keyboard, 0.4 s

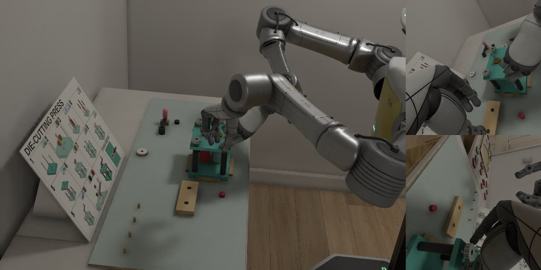R 113 818 1333, -61 74 28, -43 -2 -90, 18, tips 15 26 134, 16 73 135, 7 48 69, -11 46 61. L 82 726 1175, 0 100 0, 57 0 -82, 31, tips 15 -27 134, 26 -74 135, 7 -74 135, -11 -43 71. Base. Camera 958, 3 51 86, 100 -5 0

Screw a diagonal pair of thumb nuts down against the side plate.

R> r2 x1 middle -1 0 5 ring 0 -2 6
